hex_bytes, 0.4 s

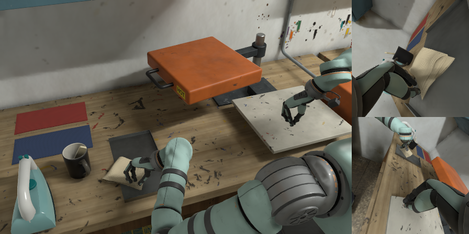R 362 655 813, 10 99 -3, -95 11 28, 0, tips 9 36 104, 18 40 105, 3 43 105. L -135 801 706, -31 94 -13, 91 25 -34, 10, tips 14 -25 105, 17 -42 103, 4 -52 105. Camera 832, -1 61 79, 100 1 0

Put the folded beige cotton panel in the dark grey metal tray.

800800800800800800FFF8008008008008008008008008007E97CF7F271077B7F3DFC800800800800800800800800800
